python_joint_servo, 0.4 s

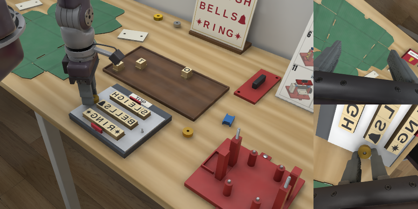R joints 1 46 47 100 1 -12 -105, 309 -193 835, -1 0 -100, -97 -23 1, 23. L joints 1 18 39 84 0 38 -1, 459 199 1052, 0 0 -100, 0 100 0, 94. Torso joints 838. Base. Camera -277 -563 1396, 71 23 -66, 30 -95 -1
right.servo_j([0.016, 0.800, 0.813, 1.738, 0.012, -0.204, -1.826])
right.gripper.move(0.023)
left.servo_j([0.025, 0.319, 0.689, 1.467, -0.001, 0.667, -0.024])
left.gripper.move(0.094)
torso.move(0.838)
base.move(0.000, 0.000, 0.000)

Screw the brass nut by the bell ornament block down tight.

right.servo_j([0.017, 0.795, 0.815, 1.711, 0.027, -0.177, -1.041])
right.gripper.move(0.017)
